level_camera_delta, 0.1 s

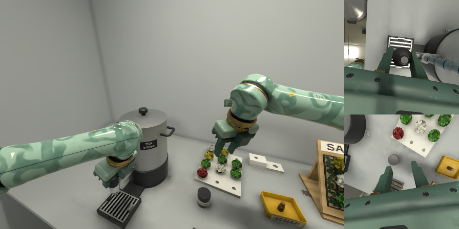R 169 280 356, -7 96 26, 97 0 26, 41. L -196 366 323, -39 90 21, 48 1 88, 35. Base. Head -20 23. Camera 1270, 0 39 92, 100 0 0

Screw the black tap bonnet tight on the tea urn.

R500500500 L501500499500538500489 B500500500 E501500
